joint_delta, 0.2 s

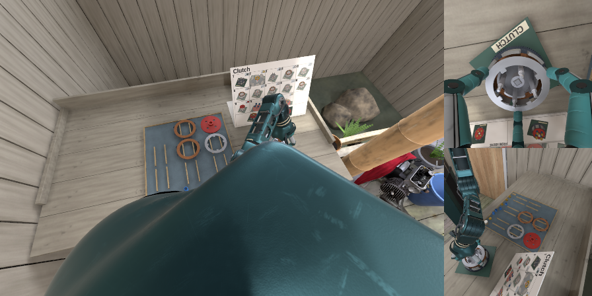R joints 79 39 63 -41 -99 -98, 106 -510 80, 0 0 -100, 98 19 0, 109, tips 0 -64 153, 54 31 152, -53 31 152. Torso joints 721. Base. Head -53 63. Camera 69 -51 776, 28 -36 -89, -79 -61 0

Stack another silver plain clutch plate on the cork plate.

R500500487502508511485t500505500i494494500m506494500 B500500500 E501500
